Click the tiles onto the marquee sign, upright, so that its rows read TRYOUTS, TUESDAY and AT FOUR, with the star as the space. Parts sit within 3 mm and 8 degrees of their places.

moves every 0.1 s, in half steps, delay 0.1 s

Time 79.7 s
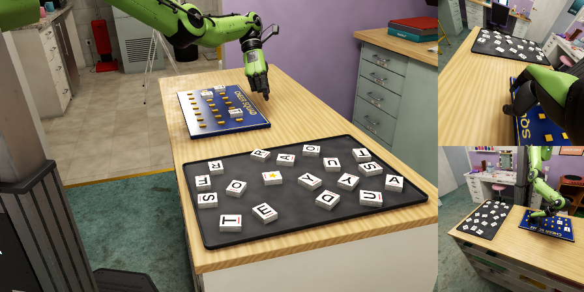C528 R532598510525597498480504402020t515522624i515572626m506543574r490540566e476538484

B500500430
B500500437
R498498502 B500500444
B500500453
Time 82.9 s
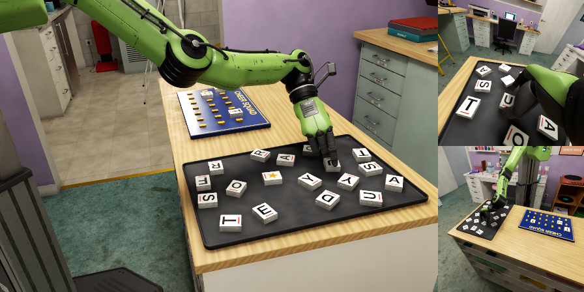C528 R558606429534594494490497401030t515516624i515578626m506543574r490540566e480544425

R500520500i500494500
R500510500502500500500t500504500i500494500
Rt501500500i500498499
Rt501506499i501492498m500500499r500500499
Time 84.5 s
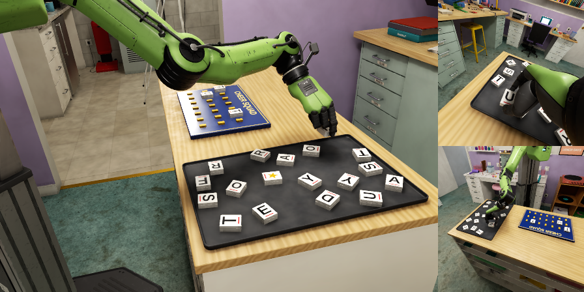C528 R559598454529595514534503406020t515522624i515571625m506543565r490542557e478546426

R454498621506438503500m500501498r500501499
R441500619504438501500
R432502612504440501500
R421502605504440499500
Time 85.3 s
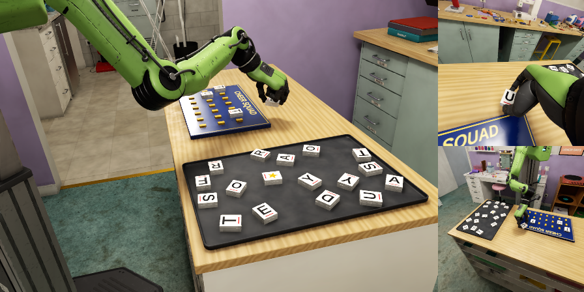C528 R531598501504594535595507470021t515522624i515571625m506544562r490543556e462559431

R385504564499442492500
R399500548501450490500
R424498534501462490500
R458498518501478494500
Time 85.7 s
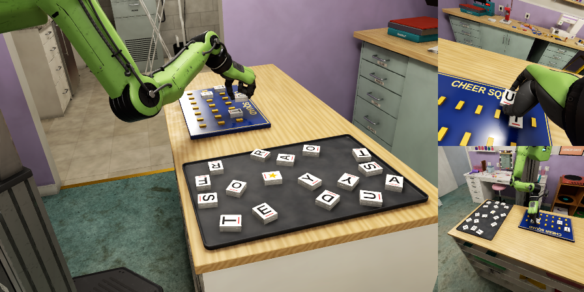C528 R506598515495594534599500514021t515522624i515571625m506544562r490543556e447566431

R485500508
hold
hold
R498518502498500502500
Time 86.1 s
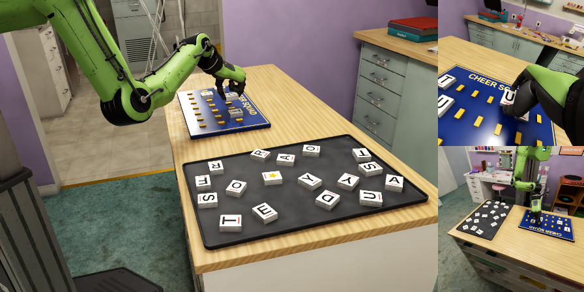C528 R503598516495594534598498521021t515522624i515571625m506544562r490543556e446567430

R498532500
R500532500500500502500
R502524500
R500518500
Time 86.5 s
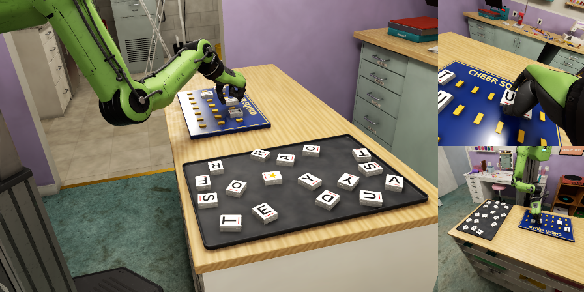C528 R503603517493594533598500521021t515522624i515571625m506544562r490543556e445567431

R500514498t500513498i502488498
R500510500500500500500t500504499i501496499
R500508500t500499500i500501500
R500506500t500498500i499502500
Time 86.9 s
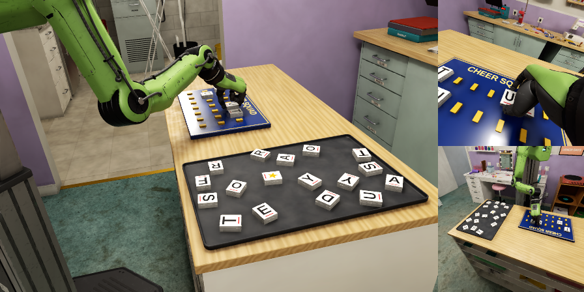C528 R503606516493594534598500521021t515522624i516572625m506544562r490543556e444567431

Rt501498500i500502500
Ri500501500
R498496500
R498486500t500499500m500499503r500499503
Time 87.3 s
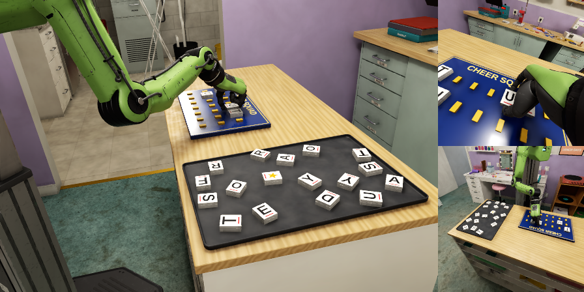C528 R503607516493594534598500521025t515519624i515574625m506544562r490543556e444567431

R498476500i500501500m500499507r500499505
R490476497498502502500m500499507r500499505
R477482497497504506500m500500506r500499505
R469494496497504508500m500500505r500499504
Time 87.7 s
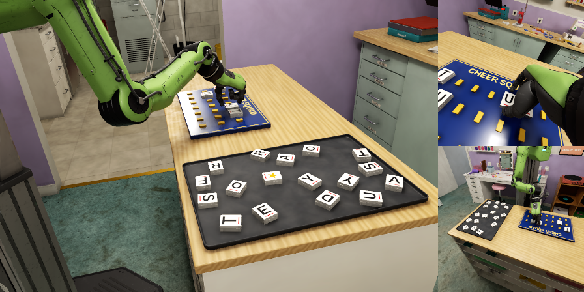C528 R501602516492594533598501520026t515518624i515575625m506543569r490542561e444567431

R467504494497502510500r500499504
R475518493495502509500
R485532494493502509500m500500501
R489540491493502509500
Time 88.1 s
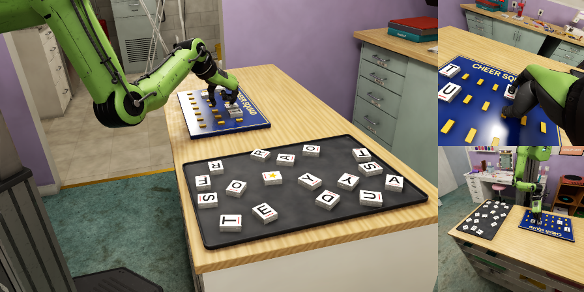C528 R496603515487594531598507518026t515518624i515575625m506543573r490541565e441568431

R487552490491500509500
R487552492491500509500
R487548494i498498501
R494526499495502507500
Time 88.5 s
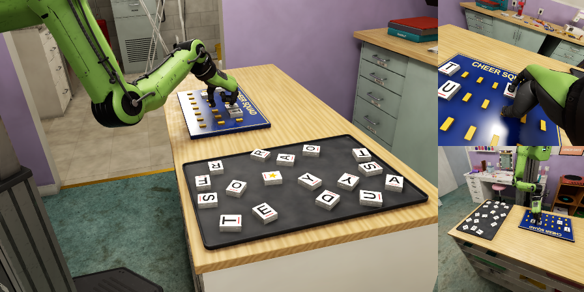C528 R495604514487594531598507518027t515518624i518577624m506543574r490541565e441568431

R499502504498500502500
R499476506500500500500i497498501
R499456506i497499501
R497464504500502500500i499500500
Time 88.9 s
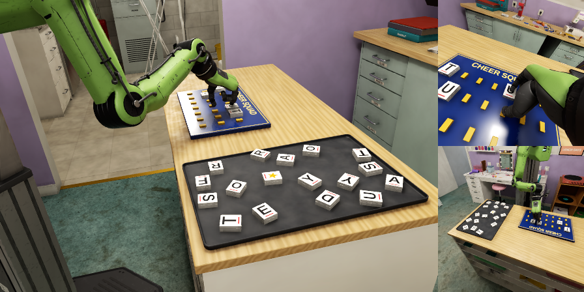C528 R496602515488594531598506518026t515518624i515575626m506543574r490541566e442568430

R497486504
Ri501501499
hold
hold
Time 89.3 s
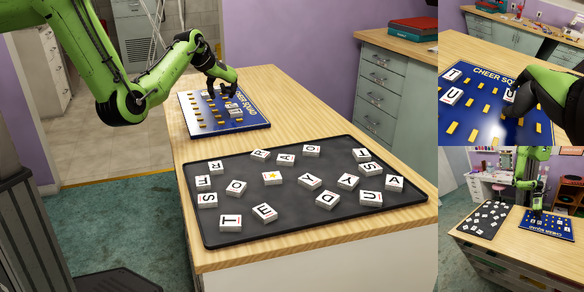C528 R496597515488594531598506517026t515518624i515575626m506543574r490541566e443568432

hold
R538504485492504497500t500502500i500498500
R581510469485510494500t500508499i500492499m500500499r500500499
R600508460481514492500t500502500i500498500m500501500r500500501
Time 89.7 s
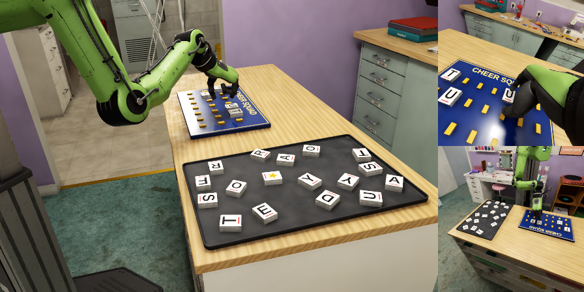C528 R498597514489595529598506516026t515519624i515576625m506543574r490541566e445567432

R599504454481514494500t500508499i501492499m500500499r500500499
R594500447481514494500t500497501i500503501m500500501r500500501
R589500442481516494500
R584500434481516494500
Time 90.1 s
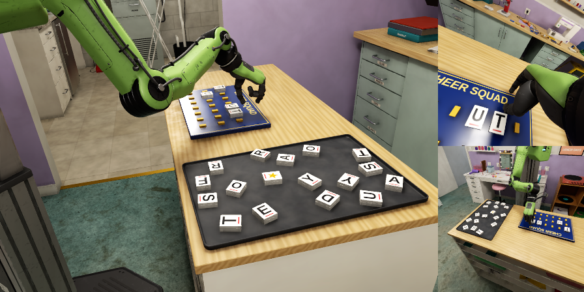C528 R522599503497599514600503504019t515523624i516571625m506543573r490541566e460560432

R581502429481518496500
R578502423482518498500
R574496421482518498500
R565494417482520498500
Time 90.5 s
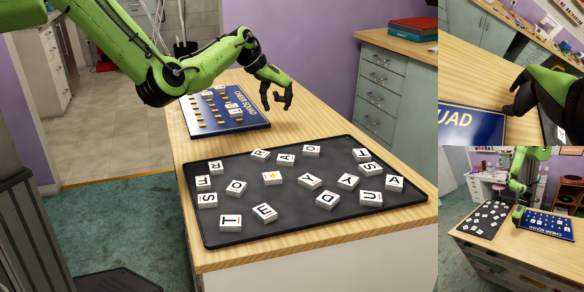C528 R537600489499600503600501492023t515520625i515574626m506543574r490541566e467555430

R561494413482520498500
R556496408482520500500
R550496405482522500500
R544496403482522502500
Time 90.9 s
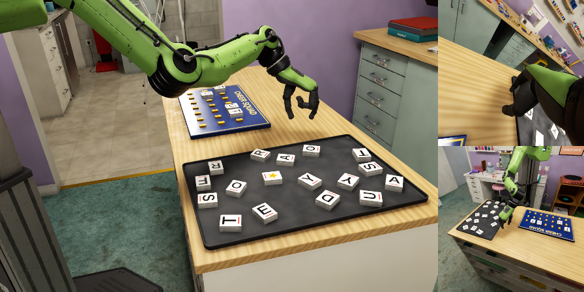C528 R551599471499599489597498478023t515520625i515574626m506543574r490541566e474549428

R537498400482522502500
R531498397482522502500
R524496396482524504500
R518496395483526506500
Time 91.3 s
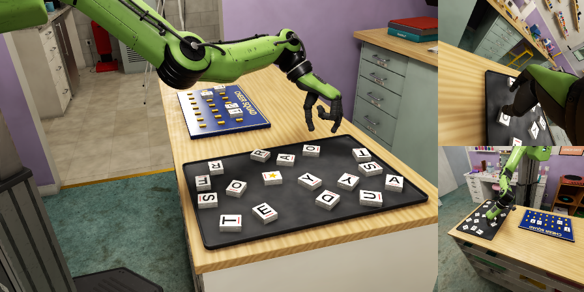C528 R559599449494597477592496462023t515520625i515574626m506543574r490541566e479544424

R514496395483526506500
R506496394483526506500
R498496393483526506500
R490498394485528508500
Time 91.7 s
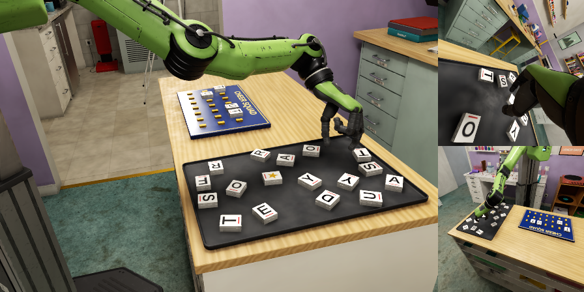C528 R562598423482592466582495443023t515520625i515574626m506543574r490541566e484537421

R485498401485526508500
R490496439491516505500
R495498478
hold
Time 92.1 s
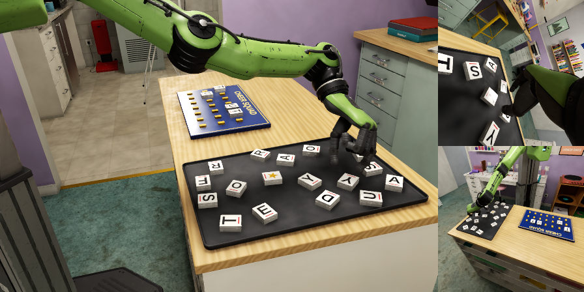C528 R560598407473589462573493432023t515520625i515574626m506543574r490541566e486535420

hold
R508512511506498499500
R515526520512496496500
R515534520514496496500
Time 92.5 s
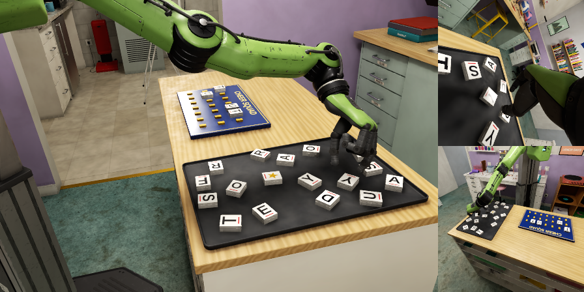C528 R560599407473589463573494432023t515520625i515574626m506543574r490541566e486535421

R510534515512496498500
R505530507508496499500
R502528502506496497500t500505500i500495500
R500524500506498497500t500506500i500494500
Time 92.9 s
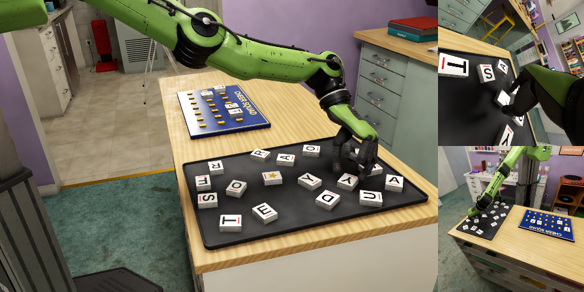C528 R562606411475592470575499434023t515520625i515574626m506543574r490541566e487534426

R500520500504498497500t500506500i500494500
Rt500505500i500494500
Rt500504499i500495499
Rt501510497i501489497m500500498r500500498
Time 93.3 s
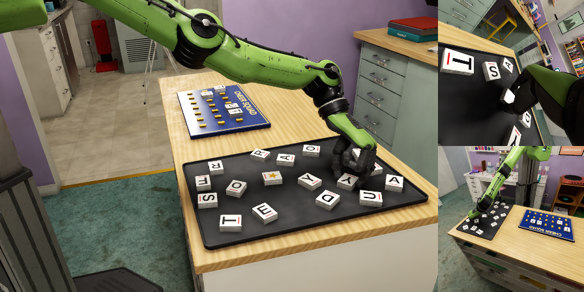C528 R563610411477593472576499435016t515525625i515569626m506543574r490541566e487535427

Rt501516495i502483495m500500497r500500497
R500494500t502518495i503483495m500500497
R500484500498502502500i503483495m500500497r500500497
R500468500494504503500m500500497r500500497
R504460499492502501500m500500497
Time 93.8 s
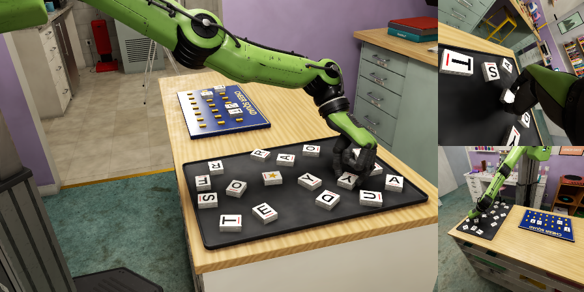C528 R563609411477593472576499435014t515526624i516568625m507543571r490541563e487535427

R516458486489490493500m500500497r500501497
R535456473486474488500
R548444469481458482500m500500497r500501497
R554434479479444479500
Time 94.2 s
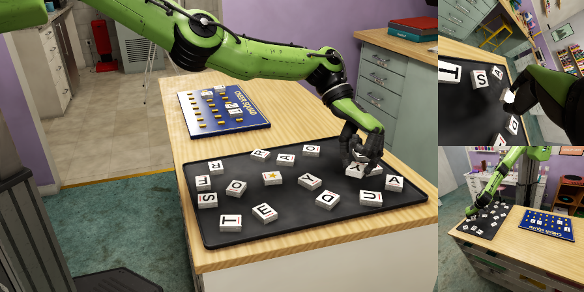C528 R567600407483591463581491442014t515526624i516567625m507543567r490542559e486534420

R543434502477436481500m500500497r500501498
R528440529476434487500
R507452552477434493500
R489466570479432497500t502518495m500501499r500501499
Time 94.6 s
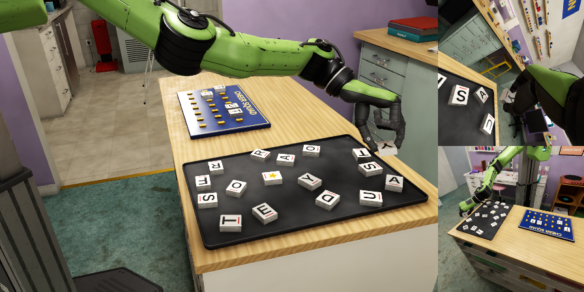C528 R577586406515584448595473485014t515526624i516567625m507543564r490543557e483530402

R469484583480432503500
R449496588481434507500
R429512590483434512500
R413524590486436516500
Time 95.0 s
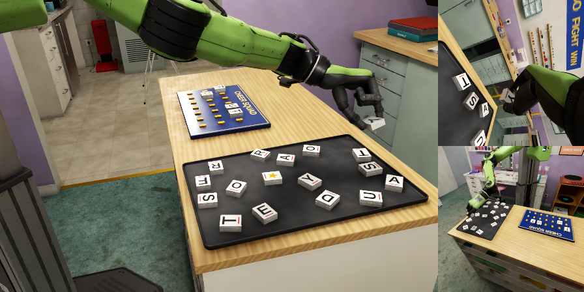C528 R572580423541576450590476537015t515526624i516568625m507544563r490544556e482519390

R400532580486442518500
R390536569489446520500
R385538558491450523500
R381536546493456523500
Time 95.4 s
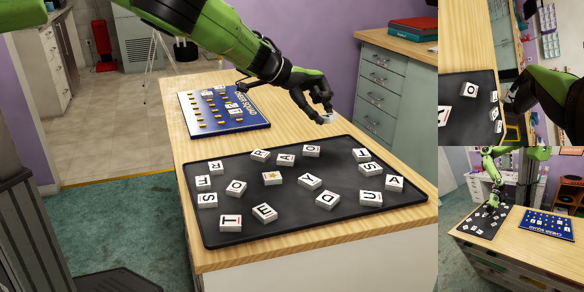C528 R552586441551577462566492574015t515526624i516568625m507544563r490544556e482510385

R380532538493458523500
R379530530493460525500
R376526523494462527500
R377522518496466527500
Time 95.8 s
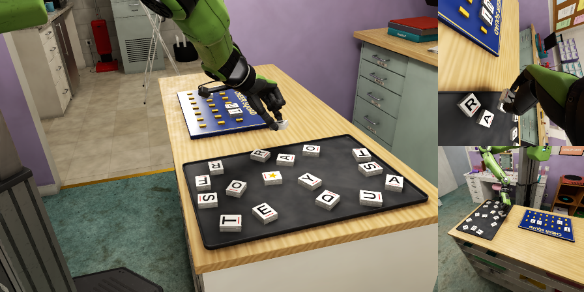C528 R523594451547585475535508593015t515526624i516568625m507544563r490544556e485502385

R397516512497474523500
R426510504498480516500
R462504501
R488500502499498504500
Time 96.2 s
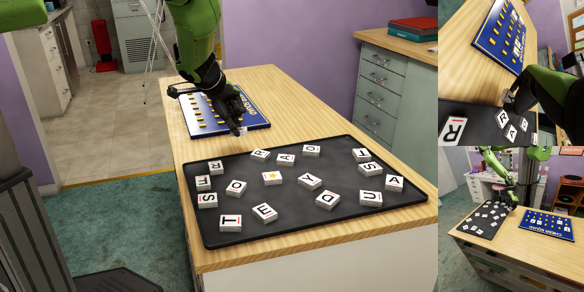C528 R503597453539590481517513598015t515526624i516568625m507544563r490544556e485499385

R500500502
hold
hold
hold
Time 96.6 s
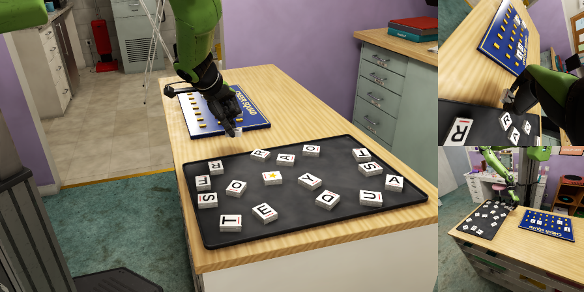C528 R502598454537591481516514598015t515526624i516568625m507544563r490544556e487498387

hold
R502500500
hold
hold
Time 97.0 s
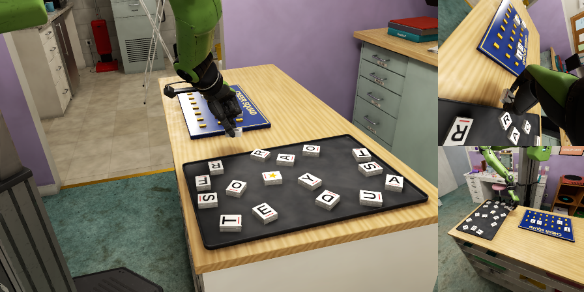C528 R502598453537591481516514598015t515526624i516568625m507544563r490544556e487498387

hold
B500500501
B500500510
B500500526
B500500545
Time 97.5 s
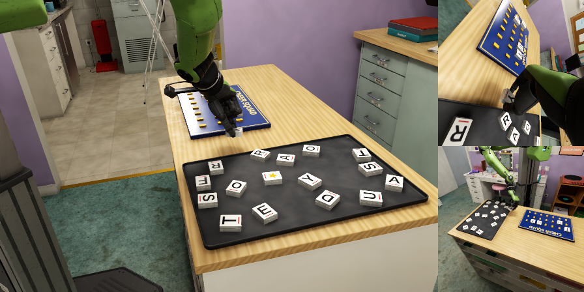C528 R502598454538591481515514598015t515526624i516568625m507544563r490544556e487498388

B500500557
R498498504500498500500 B500500563
B500500561
Rt503518495m500501500 B500500553
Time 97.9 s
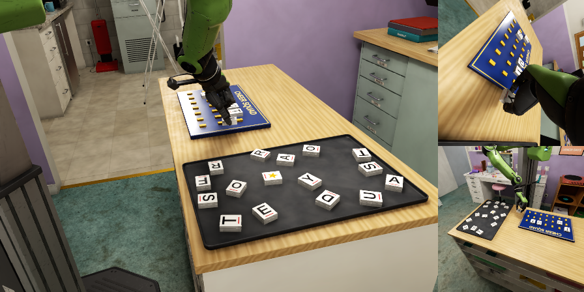C528 R499598475540591487499514599015t515526624i516568625m507544563r490544556e494498406

B500500538
R500500498 B500500520
hold
R501500496
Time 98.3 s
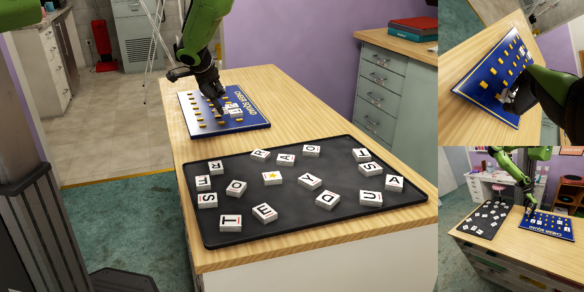C528 R494598490541591492487514598015t517526624i516568625m507545563r490544556e498498421

hold
R500500500
R500500502500502500500
hold
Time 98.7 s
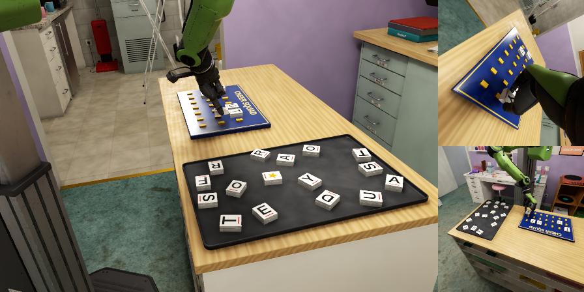C528 R494598489541591493487514598015t517526624i516568625m507545563r490544556e497498420

hold
R500516502507490507500
R499530504514482512500
R500530500517486511500
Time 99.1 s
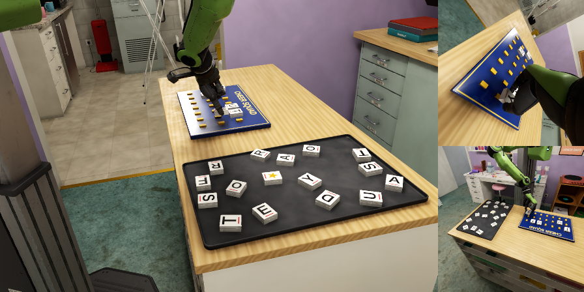C528 R494599490539592495485512598015t517526624i516568625m507545563r490544556e497500419

R500522498513492508500
R498516500510496503500
R498512502508498499500t501513497i501487497
R498512500505500497500t500504499i500495499
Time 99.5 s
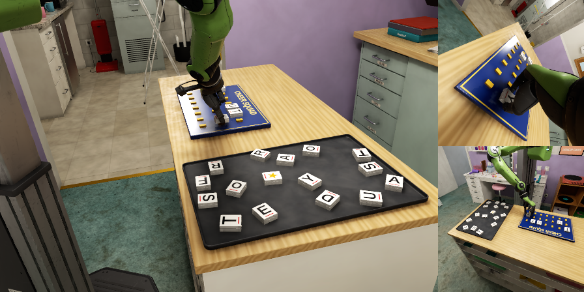C528 R494604490534594507477501597015t517526624i516568625m507545563r490544556e491508411

R498510498505500497500t500499500i500501500
R500508500t500498500i501502500
Rt500497500i501503500
R500500500t500498500
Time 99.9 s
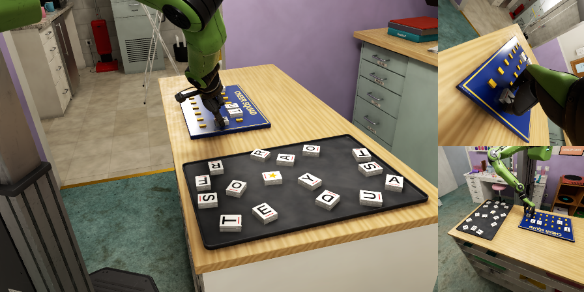C528 R493606490536593510477498597018t517524624i516570626m507545563r490544556e487513407

R500496500
R500484500493502503500t499499500i499501500m500499505r500498504
R500474500486502502500m500498507r500497506
R501476494483504495500m500498507r500497507
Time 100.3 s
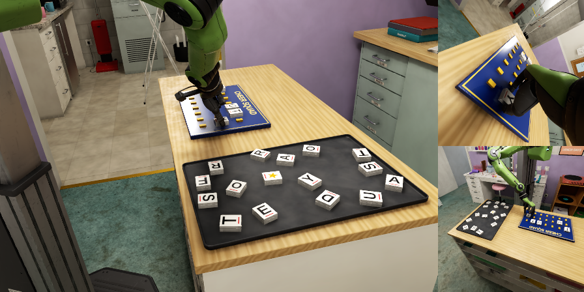C528 R494605490535593508477500597021t516522624i516572626m507545564r490543557e489511409

R500486486481504489500m500500506r500499505
R502492476482502487500m500500504r500500504
R504500474483500489500m500500503
R505510479
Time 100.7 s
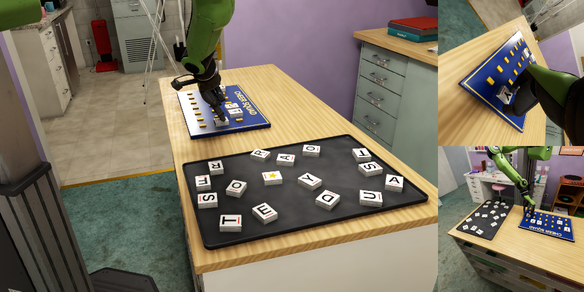C528 R494601486541591494480516597021t516522624i515572626m507543573r490540565e496500418

R506516485r500500501
R509516483500500502500
R513516480498500502500
R513516480496500501500
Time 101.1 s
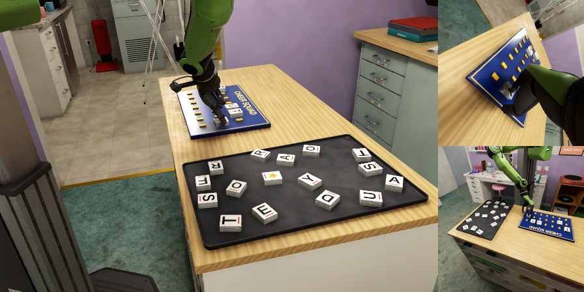C528 R494603484542590493479517596021t516522624i514572625m507543574r490540566e496501416

hold
R507508491496502499500i502498501
R502498498
R500476502489508490500
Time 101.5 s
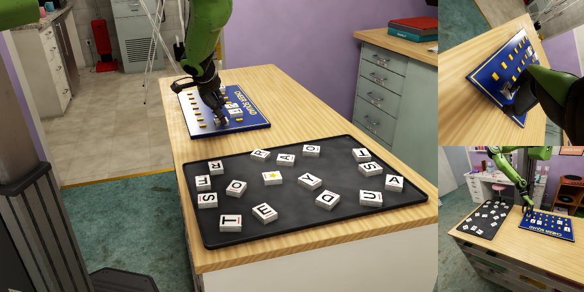C528 R494603485542590494480516597020t516522624i514571625m507543574r490540566e495502415

R495458503484512483500
R491464503488508486500
R494484501i499500499
hold
